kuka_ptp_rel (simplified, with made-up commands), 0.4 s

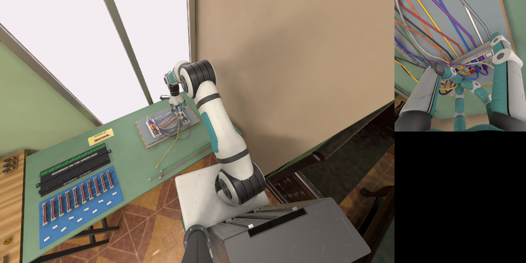R joints -10 54 75 -1 59 83, 665 99 65, -14 -5 -99, 30 -95 0, 1, tips 0 -8 132, 89 -29 146, 5 5 131, -7 7 134, -89 -29 145. Torso joints 701. Base. Camera 8 167 832, 50 -16 -85, -29 -96 0

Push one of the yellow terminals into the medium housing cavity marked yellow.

PTP_REL {A1 0.25, A2 0.93, A3 -1.58, A4 -0.03, A5 0.67, A6 -0.25}
GRIP(0.0)
